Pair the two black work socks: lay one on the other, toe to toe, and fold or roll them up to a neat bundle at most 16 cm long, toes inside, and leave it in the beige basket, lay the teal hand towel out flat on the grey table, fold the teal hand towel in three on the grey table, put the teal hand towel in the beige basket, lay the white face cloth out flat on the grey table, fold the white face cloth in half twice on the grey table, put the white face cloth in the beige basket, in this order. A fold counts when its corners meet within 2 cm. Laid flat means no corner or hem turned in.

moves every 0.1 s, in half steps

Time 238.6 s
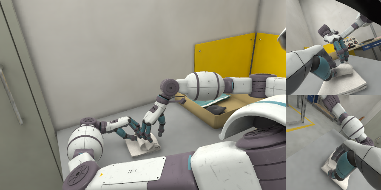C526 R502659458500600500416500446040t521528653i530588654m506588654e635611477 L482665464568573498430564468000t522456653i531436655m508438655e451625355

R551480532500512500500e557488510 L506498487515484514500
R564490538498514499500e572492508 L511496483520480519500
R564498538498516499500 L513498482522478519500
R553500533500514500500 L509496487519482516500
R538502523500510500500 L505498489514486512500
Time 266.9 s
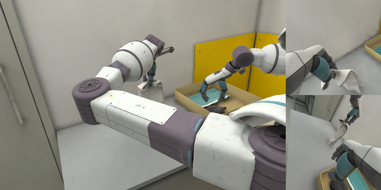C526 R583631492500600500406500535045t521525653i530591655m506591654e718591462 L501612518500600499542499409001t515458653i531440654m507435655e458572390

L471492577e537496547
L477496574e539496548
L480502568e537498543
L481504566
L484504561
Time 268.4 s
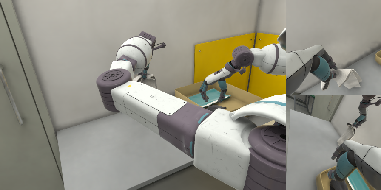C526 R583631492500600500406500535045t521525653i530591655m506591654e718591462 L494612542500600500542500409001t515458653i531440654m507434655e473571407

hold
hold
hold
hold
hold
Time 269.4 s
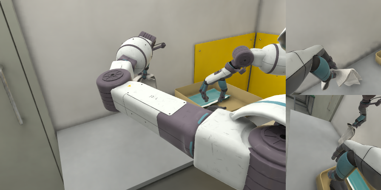C526 R583631492500600500406500535045t521525653i530591655m506591654e718591462 L494612542500600500542500409001t515458653i531440654m507434655e473571407

hold
hold
hold
hold
hold
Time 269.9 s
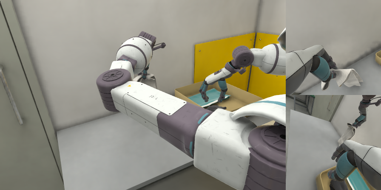C526 R583631492500600500406500535045t521525653i530591655m506591654e718591462 L494612542500600500542500409001t515458653i531440654m507434655e473571407

hold
hold
hold
hold
hold
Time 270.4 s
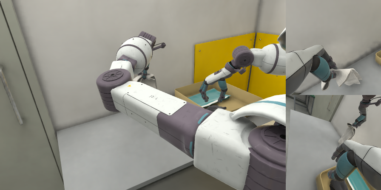C526 R583631492500600500406500535045t521525653i530591655m506591654e718591462 L494612542500600500542500409001t515458653i531440654m507434655e473571407

hold
hold
hold
hold
hold
L500500500500492500500
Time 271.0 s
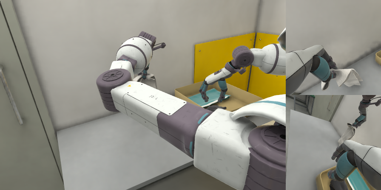C526 R583631492500600500406500535045t521525653i530591655m506591654e718591462 L494612542500600500542500409001t515458653i531440654m507434655e473571407

L501502498500482500500
L503504499500472500500
L502506496500464500500e515488514
L502506496500460500500
L502504496499460502500
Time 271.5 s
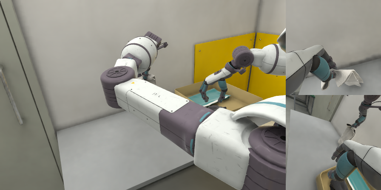C526 R583631492500600500406500535045t521525653i530591655m506591654e718591462 L494613541500600501566500425000t514458653i531440654m507434655e476570409

L504502497497464501500
L503508495497470501500
L506516487500480500500
L511522478500490500500
L514524467
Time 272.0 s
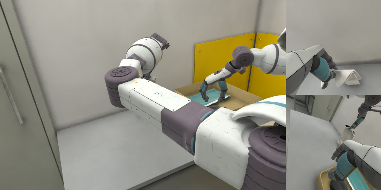C526 R583631492500600500406500535045t521525653i530591655m506591654e718591462 L496617538500600501579500438000t513458653i530440654m507434656e479571412

L516522459e476506481
L518520455e469504472
L521518452
L523520449497502501500
L523516449497504501500
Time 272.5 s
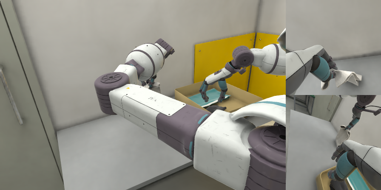C526 R583631492500600500406500535045t521525653i530591655m506591654e718591462 L501622526499600500578501437000t513458653i530440654m507434656e471573405

L521514448498506499500
L522516446498508499500e469506467
L522514446498510499500e468504464
L522514446498510499500e470504465
L521514448498510499500e472508466
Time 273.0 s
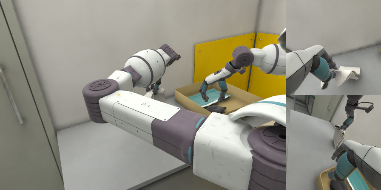C526 R583631492500600500406500535045t521525653i530591655m506591654e718591462 L506625512499600501573501432000t514458653i531440654m507434656e463575397

L518514455498508499500e476506471
L513508473
L505504489498502499500
hold
hold
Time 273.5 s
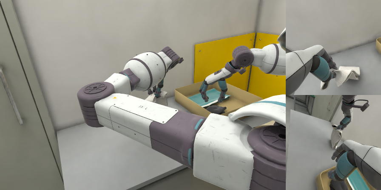C526 R583631492500600500406500535045t521525653i530591655m506591654e718591462 L509627507500600500570500429000t514458653i531440654m507434656e460576393

hold
hold
hold
hold
hold
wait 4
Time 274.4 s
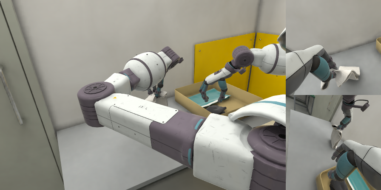C526 R583631492500600500406500535045t521525653i530591655m506591654e718591462 L508627507500600500570500429000t514458653i531440654m507434656e460576393

L505492480497502496500
L513482455494506495500
L516470430493510492500
L522466415489512490500e467484453
L523464407487512489500e466482450
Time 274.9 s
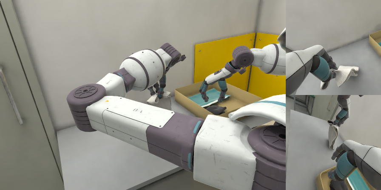C526 R583631492500600500406500535045t521525653i530591655m506591654e718591462 L512621492505600494565492425000t514458653i531440654m507434655e455575386

L525464408486512488500e470480452
L526470410486512488500e475486456
L525470412487512489500e476490457
L524482409485510490500e479492461
L523482411485508490500
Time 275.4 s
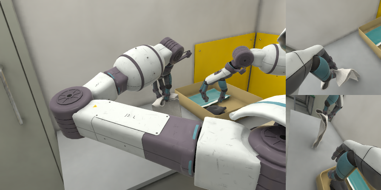C526 R583631492500600500406500535045t521525653i530591655m506591654e718591462 L519614469512598484557480420000t515458653i530441654m507435655e448572374

L524486414487508491500
L523492416487508491500
L523496418487506491500
L523500418487504491500e487496467
L524500418486504493500e486496469
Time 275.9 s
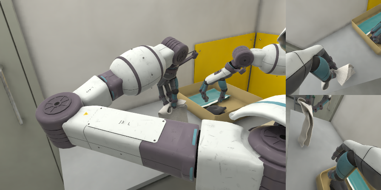C526 R583631492500600500406500535045t521525653i530591655m506591654e718591462 L525613448517595474551469420000t515459653i530441654m507435655e444571365

L523500420486504493500e488494470
L523500420487504494500
L523500420488504492500
L524502418487506491500
L522502419486504493500
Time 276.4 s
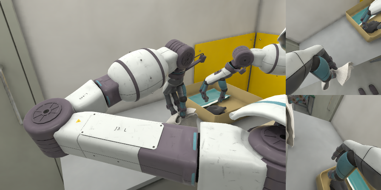C526 R583631492500600500406500535045t521525653i530591655m506591654e718591462 L530613429521592466547460421000t515459653i530441654m507435655e441571357

L521504421486504493500
L522508424487504494500e489500468
L520522436489504495500e491504473
L515538452491502496500
L508552470
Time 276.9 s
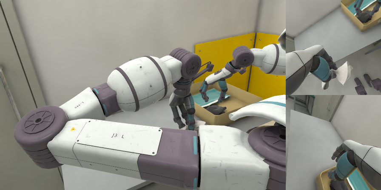C526 R583631492500600500406500535045t521525653i530591655m506591654e718591462 L536618410524587457542451424000t515459653i530441653m507435655e439573350

L503556488
L501558498
L499558502498500499500
L498558504
L496556507
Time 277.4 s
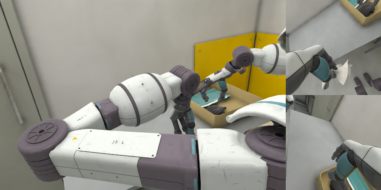C526 R583631492500600500406500535045t521525653i530591655m506591654e718591462 L536631410524586456542450425000t515459653i530441653m507435655e438581348

L495554511e500522496
L494556513e500520496
L493554514
L493554514
L493550514
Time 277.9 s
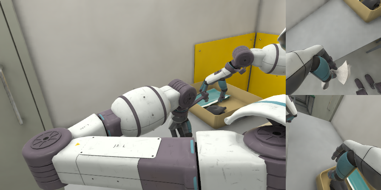C526 R583631492500600500406500535045t521525653i530591655m506591654e718591462 L534647413524586456542449425000t515459653i530441654m507435655e439587348

L494546513
L496528509
hold
hold
hold
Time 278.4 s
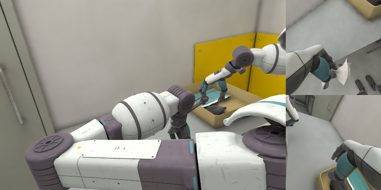C526 R583631492500600500406500535045t521525653i530591655m506591654e718591462 L533651415524586456542450424000t515459653i530441654m507435655e439591347

L500500500
hold
hold
hold
hold
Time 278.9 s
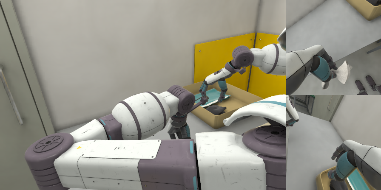C526 R583631492500600500406500535045t521525653i530591655m506591654e718591462 L533652415524586456542450424000t515458653i530441654m507435655e439591347

hold
hold
hold
hold
hold
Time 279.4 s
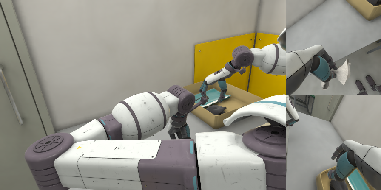C526 R583631492500600500406500535045t521525653i530591655m506591654e718591462 L533652415524586456542450424000t515458653i530441654m507435655e439591347

hold
hold
L495508511500502500500
L489514522
L487520527500502500500
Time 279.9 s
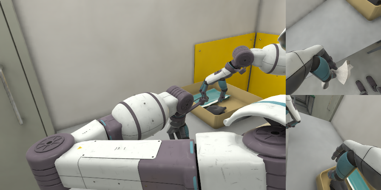C526 R583631492500600500406500535045t521525653i530591655m506591654e718591462 L532653417524587456541450424000t515458653i530441654m507435655e439592348

L486520529500502500500
L489520528
L488518530500502500500e503498512
L488518530e502500510
L484514532500504500500
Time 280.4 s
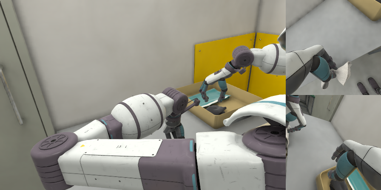C526 R583631492500600500406500535045t521525653i530591655m506591654e718591462 L529658425523586455540450423000t515458653i530441654m507435655e440593351

L483514534
L482510538
L481508540
L482506540502502501500
L482504540
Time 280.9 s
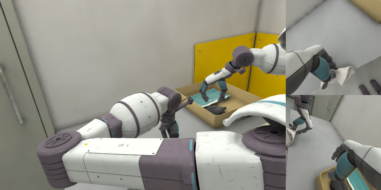C526 R583631492500600500406500535045t521525653i530591655m506591654e718590462 L524661435522586455538450422000t515458653i530441654m507435656e442594354

L480504541e505496518
L480504541500502500500e506494521
L480504541
L482504540
L482506540
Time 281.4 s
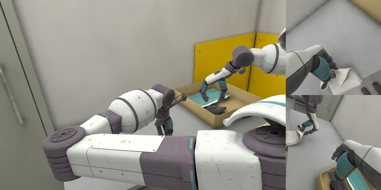C526 R583631492500600500406500535045t521525653i530591655m506591654e718591462 L519662445521586454537449422000t514458653i530441654m507434656e443594359

L482506540503502499500
L482504536
L489502523
hold
hold
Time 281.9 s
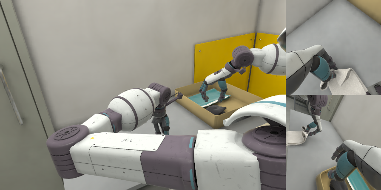C526 R583631492500600500406500535045t521525653i530591655m506591654e718591462 L517663451521587455536450421000t514458653i530441654m507434656e445595362

hold
hold
hold
hold
hold
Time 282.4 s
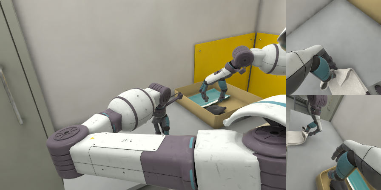C526 R583631492500600500406500535045t521525653i530591655m506591654e718591462 L517663451521587455536450421000t514458653i530441654m507434656e444595362

hold
hold
hold
hold
hold
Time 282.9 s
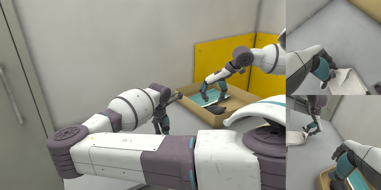C526 R583631492500600500406500535045t521525653i530591655m506591654e718591462 L517663451521587455536450421000t514458653i530441654m507434656e444595362

hold
hold
hold
L499500502
L494500513
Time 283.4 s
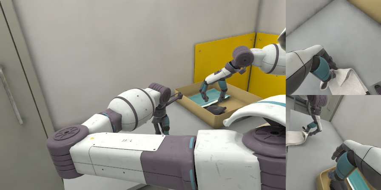C526 R583631492500600500406500535045t521525653i530591655m506591654e718591462 L517663451521587455536450421000t514458653i530441654m507434656e444595362

L488500525502500501500
L484500532504500502500e506492516
L484500532505500503500
L484500532m500515492
L484500532504500502500
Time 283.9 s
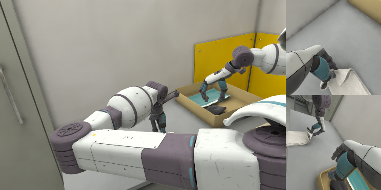C526 R583631492500600500406500535045t521525653i530591655m506591654e718591462 L513663459520588457537453420000t514458653i530441654m506434656e446594365

L483500534504500502500i498520490
L486500533505500503500
L486502533505500503500
L484500532505500503500
L483500534
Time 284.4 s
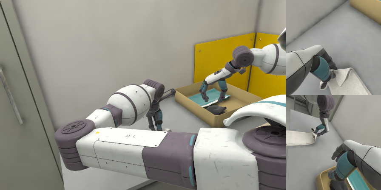C526 R583631492500600500406500535045t521525653i530591655m506591654e718591462 L509663468518590460538456418000t513458653i529440654m505434656e447595369

L484500532504500502500
L485502535505500503500e507494517
L484500537507500504500
L482500540507500504500
L482500542507500504500
